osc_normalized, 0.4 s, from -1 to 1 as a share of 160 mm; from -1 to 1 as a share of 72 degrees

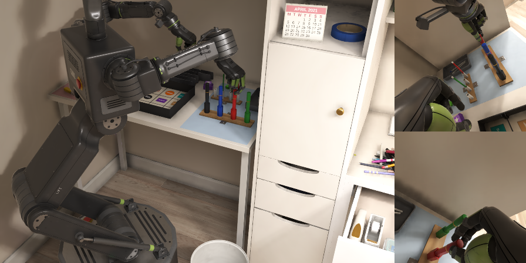R 525 -82 140, 0 -1 -100, 46 -89 0, 5, tips 19 38 124, 24 58 125, 6 57 124, -10 40 59, -21 40 53. L 453 184 194, -1 -1 -100, -71 70 0, 8, tips 15 -30 124, 15 -63 125, 7 -43 74, -9 -40 66, -21 -39 59. Base. Camera -402 -1419 1006, 41 73 -55, 87 -49 0

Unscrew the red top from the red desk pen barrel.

[-0.001, 0.006, -0.002, 0.006, 0.007, 0.697, 1.00, -0.009, -0.010, 0.003, 0.000, 0.000, 0.000, 0.000, 0.000, 0.000, -0.006, 0.008, -0.015, -0.002, 0.004, -0.009, -0.001, -0.002, 0.001, 0.000, 0.000, 0.000, 0.85, 0.000, 0.000, 0.000, 0.000, 0.000, 0.000, 0.000, 0.000, 0.000, 0.000, 0.000, 0.000, 0.000, 0.000, 0.000, 0.000, 0.000, 0.000]
